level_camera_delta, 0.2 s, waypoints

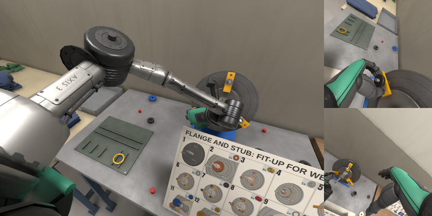R 336 -22 267, 0 100 0, 43 0 90, 96, tips 15 -12 123, 21 106 124, 4 106 125, -13 107 122, -28 104 102. L 155 393 445, 36 50 79, 87 -48 -9, 35, tips 18 -21 124, 24 -70 125, 6 -72 126, -10 -41 57, -22 -42 51. Base. Head 26 39. Camera 572, -1 65 76, 100 1 0

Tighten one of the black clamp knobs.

R500500500 L499501500485479467505t499503500i500496500m500496500r500500501l501501501 B500500500
